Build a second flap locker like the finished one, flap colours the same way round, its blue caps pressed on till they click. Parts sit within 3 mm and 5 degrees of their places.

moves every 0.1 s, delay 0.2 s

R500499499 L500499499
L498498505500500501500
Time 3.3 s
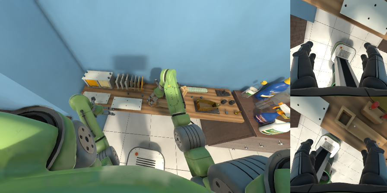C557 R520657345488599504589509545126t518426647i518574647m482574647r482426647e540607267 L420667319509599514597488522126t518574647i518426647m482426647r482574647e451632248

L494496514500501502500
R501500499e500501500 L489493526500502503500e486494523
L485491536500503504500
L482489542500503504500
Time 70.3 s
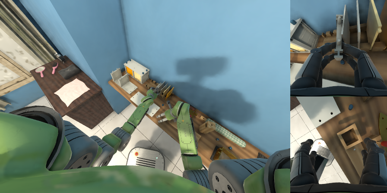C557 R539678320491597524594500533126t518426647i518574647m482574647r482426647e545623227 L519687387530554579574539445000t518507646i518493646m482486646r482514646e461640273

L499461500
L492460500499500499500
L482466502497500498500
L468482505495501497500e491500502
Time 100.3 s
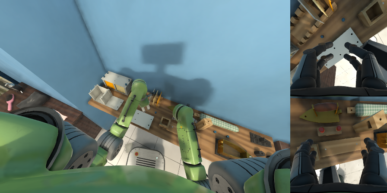C557 R565667307537591518583476450126t518426647i518574647m482574647r482426647e546623220 L496662329510599507532504405028t518522647i518478647m482478646r482523647e453624262

L511500482501514499500
L506500490503528501500
L501500497505545502500
L500499500506552503500
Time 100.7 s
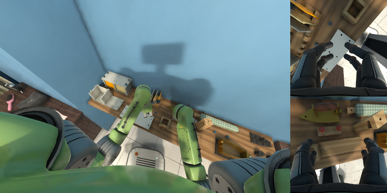C557 R565667307537591518583476450126t518426647i518574647m482574647r482426647e546623220 L501662322512599506502506400028t518522647i518478647m482478646r482523647e452625258

L499500500506554503500
L499500500506554504500
L500499500507554504500
L500500499507554503500
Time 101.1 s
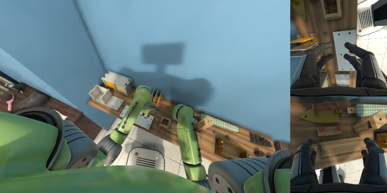C557 R565667307537591518583476450126t518426647i518574647m482574647r482426647e546623220 L501662322512599506430513430028t518522647i518478647m482478646r482523647e453628259

L499500499506554503500e501503501
L499499499506554503500e500499500
L500499499507554503500
L500500499507554503500e500500500
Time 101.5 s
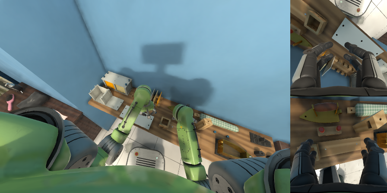C557 R565667307537591518583476450126t518426647i518574647m482574647r482426647e546623220 L501662322513599505401513504028t518522647i518478647m482478646r482523647e453630260

L500500499507554504500
Re500512502 L499500499507554504500e500497500
L499500499506551503500
L500499500504532502500
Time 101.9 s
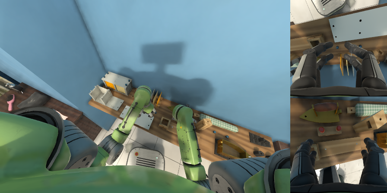C557 R565668307537591518583476450126t518426647i518574647m482574647r482426647e546625220 L501663322512599506435504576028t518522647i518478647m482478646r482523647e453631260

L500499500
hold
hold
hold
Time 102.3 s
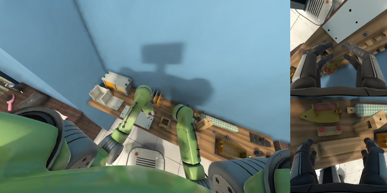C557 R565668307537591518583476450126t518426647i518574647m482574647r482426647e546626220 L501662322512599506459500591028t518522647i518478647m482478646r482523647e453631260

hold
R499499500
R498499500 L499500499
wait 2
R500500499
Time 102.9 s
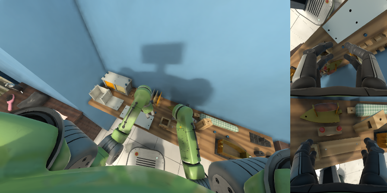C557 R564667307537591518583476450126t518426647i518574647m482574647r482426647e546626221 L501662322512599506458500591028t518522647i518478647m482478646r482523647e453631260

hold
B497502498
B487509492
B473518484
B462525478
B456529475
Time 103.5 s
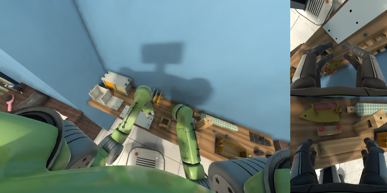C558 R563668306537591518583476450126t518426647i518574647m482574647r482426647e542625216 L500663320512599505458500591028t518522647i518478647m482478646r482523647e450631256

B456529474
B462525477
B472518483
B486509492
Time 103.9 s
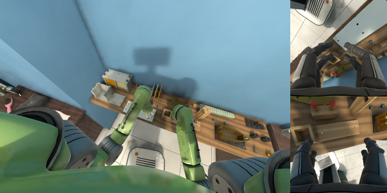C557 R565667308537591519583476450126t518426647i518574647m482574647r482426647e546626220 L501662322512599506458499591028t518522647i518478647m482478646r482523647e453631261

B496505497
B497510498
B492521495
B485532492
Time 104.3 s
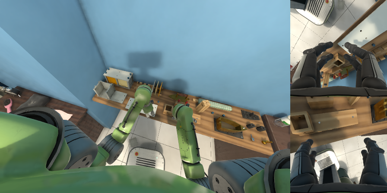C557 R565668308537591518583476450126t518426647i518574647m482574647r482426647e545626222 L501662322512599506458500591028t518522647i518478647m482478646r482523647e453631261

B480542489
B477550487
B475555486
B473558485
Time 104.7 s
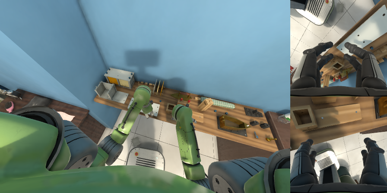C557 R562668306537591518583476450126t518426647i518574647m482574647r482426647e543625219 L499662321512599506458500591028t518522647i518478647m482478646r482523647e450631258

B473560484
B474560484
B474558484
L499499499 B475554486
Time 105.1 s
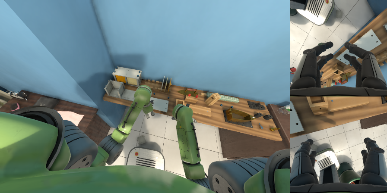C557 R564667307537591518583476450126t518426647i518574647m482574647r482426647e547626221 L501662322512599506458500591028t518522647i518478647m482478646r482523647e454631260

B478549487
B481542489
B485533491
B490523494
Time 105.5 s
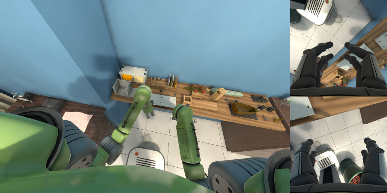C557 R565667308537591518583476450126t518426647i518574647m482574647r482426647e547626221 L502662322512599506458500591028t518522647i518478647m482478646r482523647e455631261

B495512497
hold
hold
hold
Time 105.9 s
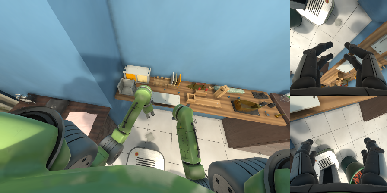C557 R566667307538591518583476450126t518426647i518574647m482574647r482426647e548626221 L502662322513599506458500591028t518522647i518478647m482478646r482523647e456631260

hold
hold
hold
L498500499
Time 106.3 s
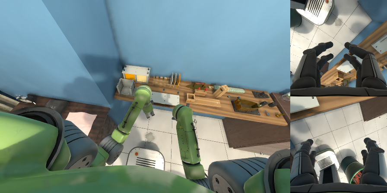C557 R564668307537591518583476450126t518426647i518574647m482574647r482426647e545626220 L501662322512599506458500591028t518522647i518478647m482478646r482523647e452631260

R500502499 L500502499
R501506499e500506500 L501505500e500506500
R501510500e500511500 L501509500e500510500
R500512500e500514500 L500513499e500514500
